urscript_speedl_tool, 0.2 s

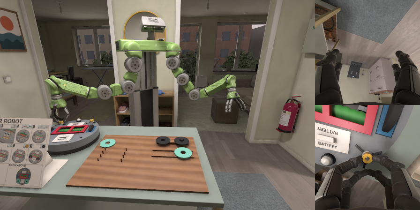R -656 413 957, -1 100 0, -93 -1 -37, 19, tips 17 -17 146, 18 18 146, -18 5 142, -18 -5 142. L 620 432 1154, 13 90 -42, 96 0 29, 126, tips 18 74 147, 18 -74 147, -18 -74 147, -18 74 147. Base. Camera 506, 0 31 95, 100 1 0

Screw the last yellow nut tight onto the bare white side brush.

speedl(in_tool([0.000, 0.000, 0.000, 0.00, 0.00, 0.00]), a=5) # right
rq_move(247) # right
set_thumb([-0.003, -0.059, 0.036]) # right
set_index([0.000, 0.076, 0.055]) # right
set_middle([0.000, 0.050, 0.032]) # right
set_ring([0.000, -0.047, 0.031]) # right
speedl(in_tool([0.000, 0.000, 0.000, 0.00, 0.00, 0.00]), a=5) # left
rq_move(0) # left
set_thumb([0.000, 0.000, 0.000]) # left
set_index([0.000, 0.000, 0.000]) # left
set_middle([0.000, 0.000, 0.000]) # left
set_ring([0.000, 0.000, 0.000]) # left
set_base([0.000, 0.000, 0.00])
